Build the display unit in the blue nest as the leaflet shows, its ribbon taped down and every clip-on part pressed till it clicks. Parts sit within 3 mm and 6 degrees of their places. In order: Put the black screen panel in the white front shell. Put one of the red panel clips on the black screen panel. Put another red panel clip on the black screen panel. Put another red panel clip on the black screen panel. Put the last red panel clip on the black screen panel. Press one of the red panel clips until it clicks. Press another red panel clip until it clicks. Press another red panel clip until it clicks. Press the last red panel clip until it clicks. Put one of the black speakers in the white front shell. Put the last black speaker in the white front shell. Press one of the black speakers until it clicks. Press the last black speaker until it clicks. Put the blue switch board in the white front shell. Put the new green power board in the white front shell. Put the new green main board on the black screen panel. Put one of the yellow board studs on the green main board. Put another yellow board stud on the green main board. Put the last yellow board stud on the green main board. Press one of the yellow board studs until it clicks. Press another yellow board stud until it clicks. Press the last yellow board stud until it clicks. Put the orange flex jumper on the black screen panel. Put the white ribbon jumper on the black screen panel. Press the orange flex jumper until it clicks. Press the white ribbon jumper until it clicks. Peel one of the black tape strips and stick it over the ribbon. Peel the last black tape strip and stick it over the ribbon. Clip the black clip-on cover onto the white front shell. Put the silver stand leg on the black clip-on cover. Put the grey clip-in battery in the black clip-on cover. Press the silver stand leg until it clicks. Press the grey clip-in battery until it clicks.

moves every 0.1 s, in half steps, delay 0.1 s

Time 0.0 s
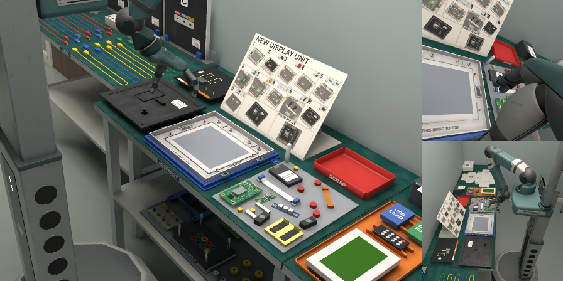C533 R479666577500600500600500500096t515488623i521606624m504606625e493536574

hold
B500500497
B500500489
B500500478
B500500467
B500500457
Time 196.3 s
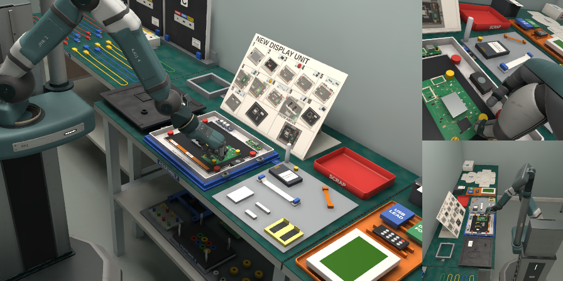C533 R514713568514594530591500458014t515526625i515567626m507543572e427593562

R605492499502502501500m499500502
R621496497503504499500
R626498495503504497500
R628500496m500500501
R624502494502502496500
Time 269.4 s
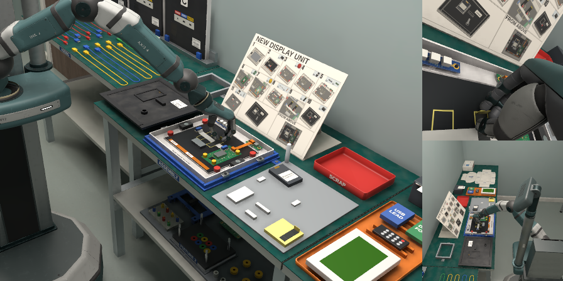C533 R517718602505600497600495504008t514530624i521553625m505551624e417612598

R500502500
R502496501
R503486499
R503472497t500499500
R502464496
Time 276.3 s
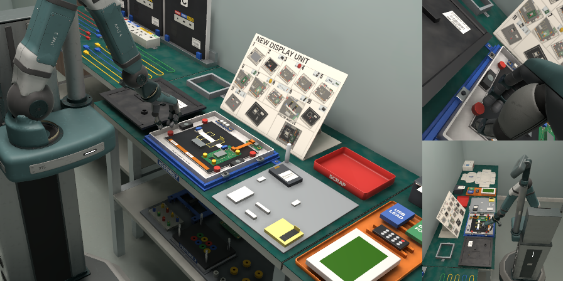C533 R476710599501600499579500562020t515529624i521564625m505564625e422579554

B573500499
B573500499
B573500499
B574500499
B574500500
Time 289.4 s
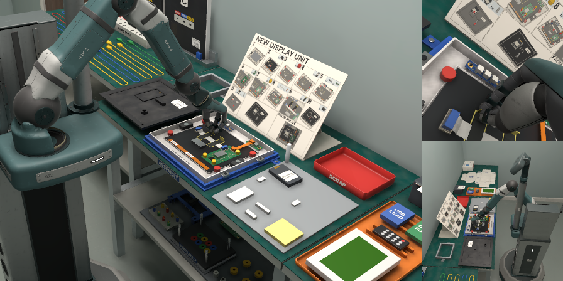C533 R510718613497600504586501551000t516541624i521551625m504553625e445595563

hold
R499500497
hold
R496504498
R496508498
Rt502512496i499488495m500497499
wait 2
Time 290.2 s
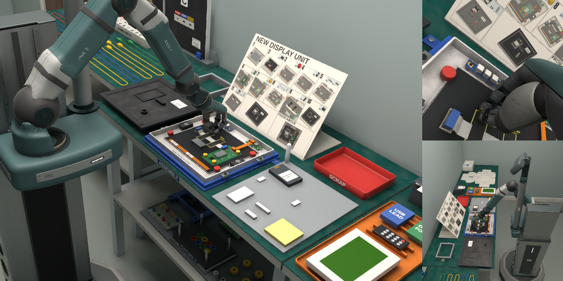C533 R510718613497600504586500551000t516542624i521552625m504554625e445595563

Rt501506498i500494498m500498499
Rt500500499i501500500m500499500
Rt500498500i500502500m500502500
Rt500496500i500504500m500504500
Rt500489501i500512500m500511500
Rt500486500i500514499m500512500
Rt500484501i500514499m500512500
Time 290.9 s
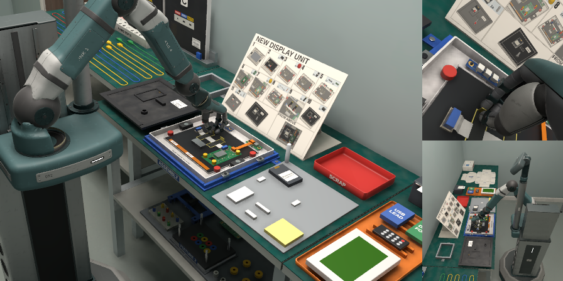C533 R510718612497600504586501551009t516537623i521561625m504562624e445595563

Rt499484501i500510499m500509500
Rt499487502i500501501m500506501
Rt499489502i500497501
Ri500495501m501501501
Rm501499501
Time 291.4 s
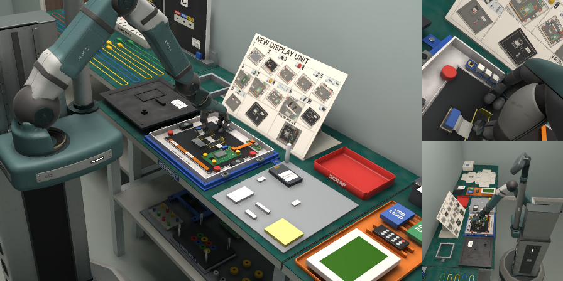C533 R510718613497600504586501551029t515525624i521566625m504571625e445595563

Rt499495501m500498501
Rt499497501m500497501
Rt499498501m500497501
Rt499500501m500497500
Rt499501501m500497500
Rt499501501m499497500
R498498499t499501500
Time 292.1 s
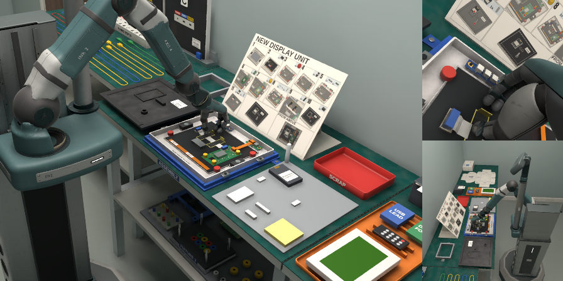C533 R510718612497600504586501551026t515525625i521565625m505566626e445595563

R500480500t499502500
R488474493497492497500t500502499
R465490479491480490500t500503499m500500499
R462516478489478489500
R479532489493488495500
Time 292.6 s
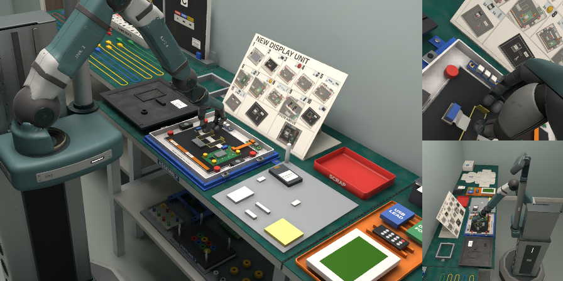C533 R505715609501600499581499558022t515528625i521565625m504565625e441591561

R494530498t500501500
R498518499
Rm501503502
hold
Rm501504502
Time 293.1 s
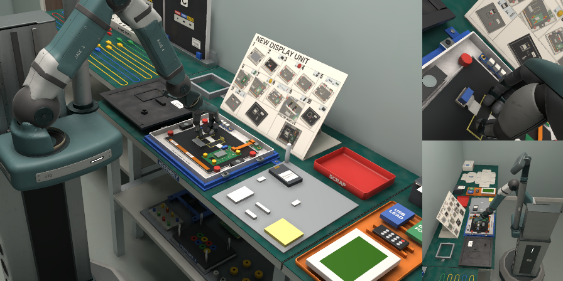C533 R504718609503600498579499561020t515529624i521565625m504563624e442592562

Rm500504502
Rm500505502
R499506502
R499488502t501500500m500505502
R508480490496498498500m500505502
R524484469495500496500m500501501
R533496455493500495500t499500500m500498499
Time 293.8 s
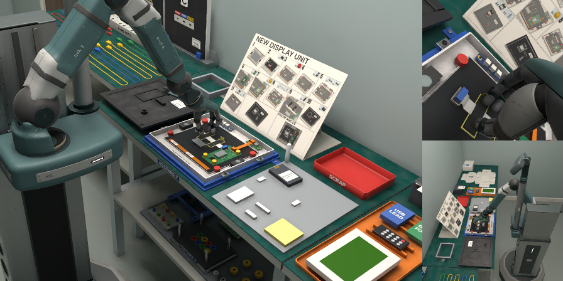C533 R506715605504600495579499561022t516529624i521565625m504568627e441591560

R536504454493500495500t499500500
R528514464495500496500
R514526482496500498500
R505528493
hold
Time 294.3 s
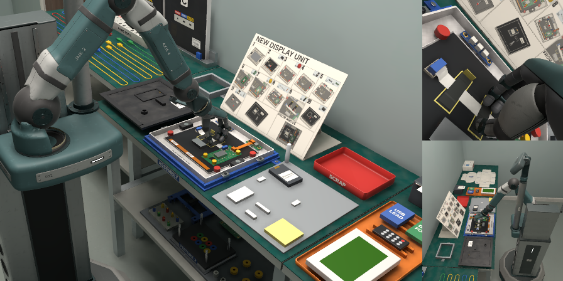C533 R512718598508599492579499561020t515529624i521564625m504563624e445593558

hold
Rm500503501
Ri500502500
R499502497t501495500i500507500m500508501
R499474497i500508501m500509502
R481456509503500503500m500509502
R440456531508502506500t500499500i500501500m500502500
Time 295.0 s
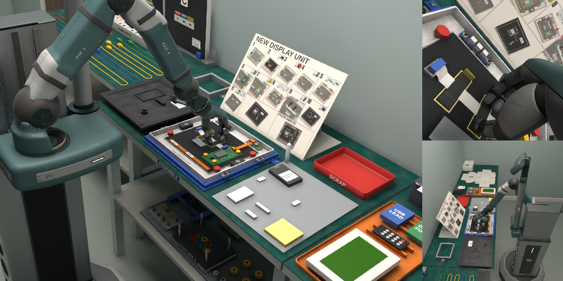C533 R511715598507599492579500561030t515525624i521570626m504570626e441589556

R420468543510502508500i500498499m500498499
R429476540510500508500i500498500
R452484528
R477494514503500503500m500499500
hold
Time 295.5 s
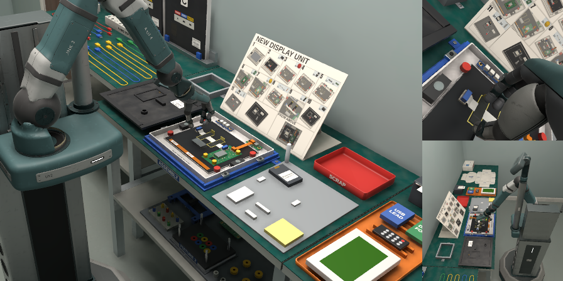C533 R495707607501600499579500561030t516524624i521569626m504570625e432584556

hold
hold
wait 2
R499500502
hold
hold
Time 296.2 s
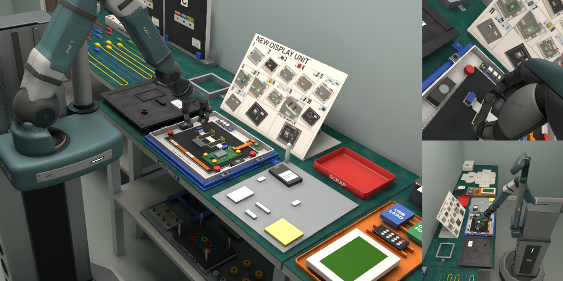C533 R495708608501600499580500561030t516524624i521569626m504569625e432584557

hold
B496500500
B487500501
B475500501
B463500502
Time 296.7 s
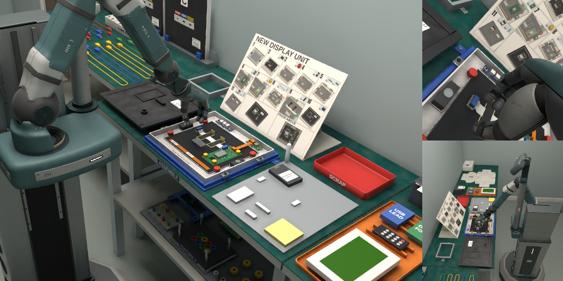C533 R492708612501600499580500561030t516524624i521569626m504569625e428584561

B453500502
B445500503
B440500503
B438500503
B438500503
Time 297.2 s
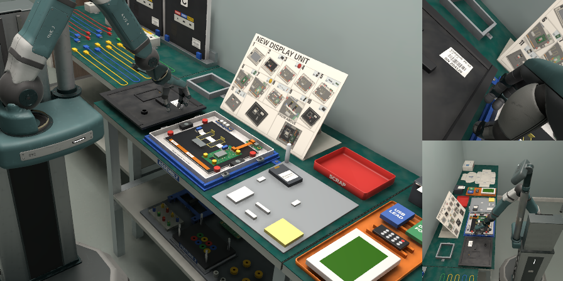C533 R473708637501600499579500561030t516524624i521569626m504569625e410584585

B442500503
B449500502
B458500502
B469500501
B481500501
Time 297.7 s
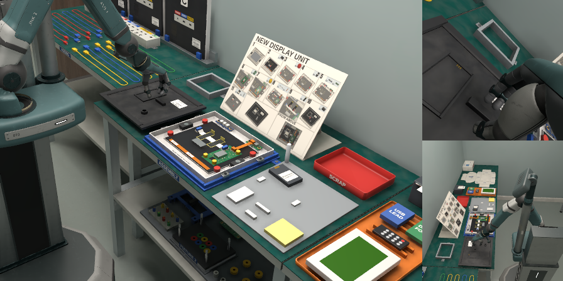C533 R456708658501600499579500562030t516524624i521569626m504569625e394584606

hold
hold
hold
hold
hold
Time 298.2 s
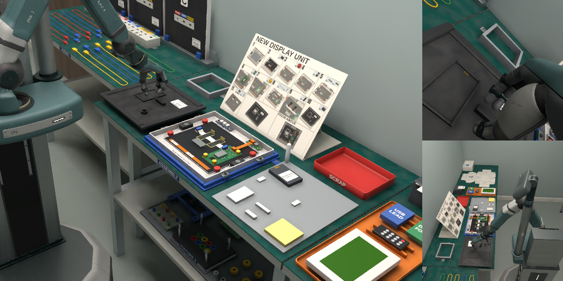C533 R455708660501600499578500562030t516524624i521569626m504569625e393584608

hold
R521518507500502500500
R538536514
R528542510500502500500
R508534501
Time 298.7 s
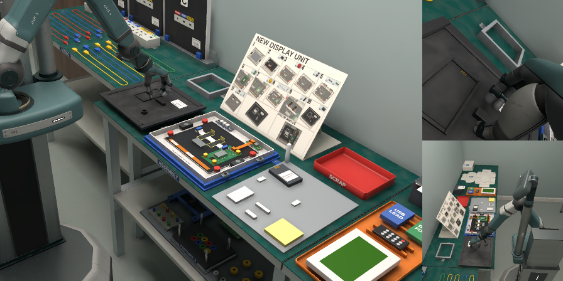C533 R460713662500600499579500561030t516524624i521569626m504569625e397587610

R499518497
hold
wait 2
Rt500505500i500494500m500495500
hold
Ri500494500m500495500
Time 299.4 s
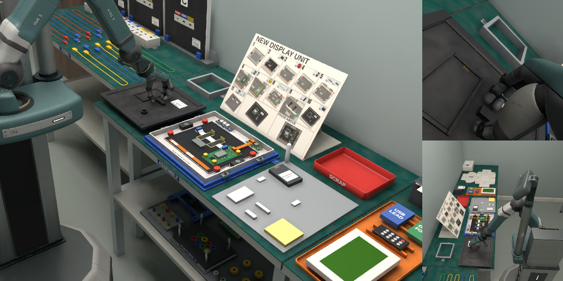C533 R461716662501600499579500561026t516526624i521567626m504567625e400590612

Rt500504500i500493499m500495500
Rt499504500i500493499m500495500
Ri500493499m500495500
Rt499504500i500495500m500495500
Rt500505500i499500500m500499500
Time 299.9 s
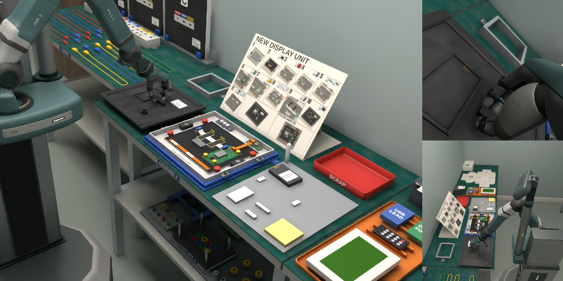C533 R461716662501600499579500561013t515531625i521560626m504560626e400590612

Rt500505500i500501500m500501500
Rt501507498i500494498m500497499
Rt502519492i499484494m500491496
Rt504530486i498476490m500486494
R498494499t504534484i498476489m501487494
R498478499t504534484
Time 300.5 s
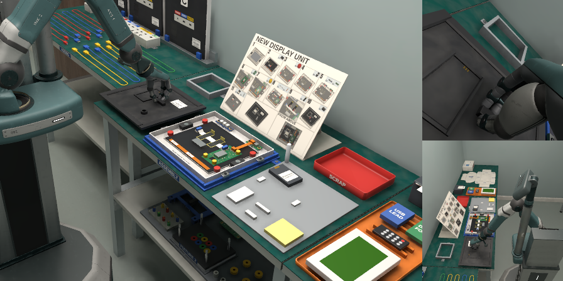C533 R461716662501600499579500561008t516534624i523557625m504557625e400590612

R509464495t504534483
R522462485497500497500
R523472486
R513484495
hold
